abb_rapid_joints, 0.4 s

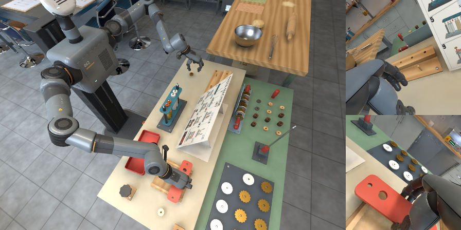R joints 76 58 -95 70 75 -34 43, 755 -327 53, 0 0 -100, 100 -1 0, 51, tips 17 14 123, 27 82 125, 6 81 125, -13 42 57. L joints 60 95 -74 125 50 -60 84, 565 342 132, 0 0 -100, -93 -38 0, 43, tips 17 -17 123, 26 -77 125, 6 -76 124, -13 -40 66. Torso joints 609. Base. Camera 816 -445 857, -27 46 -85, 90 43 -5
T_ROB_R: MoveAbsJ [76.4,58.2,-95.5,69.6,74.9,-33.7,42.5], vmax, fine, tool0;
T_ROB_R: g_MoveTo 50.8;
T_ROB_R: Set_thumb [16.8,14.3,123.4];
T_ROB_R: Set_index [26.7,81.8,124.5];
T_ROB_R: Set_middle [5.6,81.4,124.6];
T_ROB_R: Set_ring [-13.5,41.8,57.0];
T_ROB_L: MoveAbsJ [59.6,95.0,-74.0,125.1,49.6,-60.3,83.8], vmax, fine, tool0;
T_ROB_L: g_MoveTo 42.9;
T_ROB_L: Set_thumb [16.5,-17.1,123.4];
T_ROB_L: Set_index [26.2,-76.6,124.8];
T_ROB_L: Set_middle [5.6,-76.3,124.3];
T_ROB_L: Set_ring [-13.1,-40.4,66.3];
Set_torso [608.7];
Set_base [0.0,0.0,0.0];

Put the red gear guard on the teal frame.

T_ROB_R: MoveAbsJ [80.9,69.5,-93.8,89.6,67.9,-41.5,52.9], vmax, fine, tool0;
T_ROB_R: g_MoveTo 36.2;
T_ROB_R: Set_thumb [18.0,32.3,120.5];
T_ROB_R: Set_index [25.8,73.5,123.9];
T_ROB_R: Set_middle [5.6,70.2,122.5];
T_ROB_R: Set_ring [-13.3,41.2,57.5];
T_ROB_L: MoveAbsJ [59.6,95.0,-74.1,125.2,49.5,-60.2,83.8], vmax, fine, tool0;
T_ROB_L: g_MoveTo 43.1;
T_ROB_L: Set_thumb [16.6,-16.9,123.4];
T_ROB_L: Set_index [26.5,-76.6,124.8];
T_ROB_L: Set_middle [5.6,-76.8,124.1];
T_ROB_L: Set_ring [-13.4,-40.6,65.7];
Set_base [-0.1,0.0,0.0];
